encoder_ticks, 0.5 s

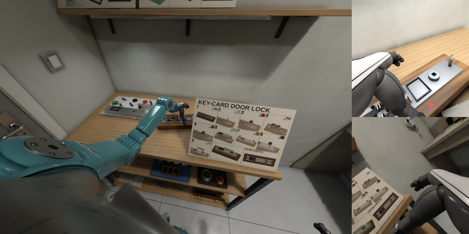R joints -33 36 -4 115 39 16 75, 372 -254 902, 60 79 -9, 79 -61 -1, 96, tips 15 -12 123, 21 106 124, 4 106 125. L joints 35 22 -1 77 31 -60 31, 633 323 885, 22 -47 -86, -90 -44 1, 96, tips 15 37 106, 21 -130 107, 4 -130 109. Torso joints 331. Base. Head 36 42. Camera 128 49 1394, 60 44 -67, 59 -81 0
1672,2461,1998,3361,2494,2225,2896,96,15,-12,123,21,106,124,4,106,125,2441,2295,2033,2921,2399,1363,2404,96,15,37,106,21,-130,107,4,-130,109,331,0,0,2048,2456,2527

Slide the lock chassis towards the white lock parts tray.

1672,2461,1998,3361,2494,2225,2896,96,15,-12,123,21,106,124,4,106,125,2454,2285,2030,2853,2452,1412,2341,96,15,37,106,22,-130,107,4,-130,108,331,0,0,2048,2454,2527
